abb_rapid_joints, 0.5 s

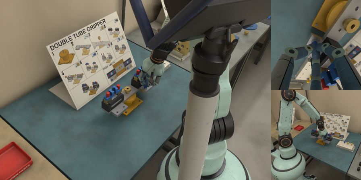R joints 35 9 133 27 24 -57, 311 -194 108, 20 -1 -98, 98 -3 20, 0, tips 0 -7 146, 6 4 148, -7 5 148. Torso joints 274. Base. Camera -125 570 889, 39 -61 -69, -79 -60 8
MoveAbsJ [35.0,8.7,133.5,27.3,23.9,-56.9], vmax, fine, tool0;
g_MoveTo 0.0;
Set_thumb [0.0,-6.7,145.8];
Set_index [6.1,4.4,147.7];
Set_middle [-6.9,4.6,148.2];
Set_torso [273.6];
Set_base [0.0,0.0,0.0];

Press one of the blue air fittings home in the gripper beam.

MoveAbsJ [34.9,8.9,133.2,27.3,24.1,-56.8], vmax, fine, tool0;
g_MoveTo 1.1;
Set_thumb [0.0,3.8,140.5];
Set_index [-8.9,-5.0,136.8];
Set_middle [10.0,-5.9,136.2];
Set_base [0.1,0.0,0.0];
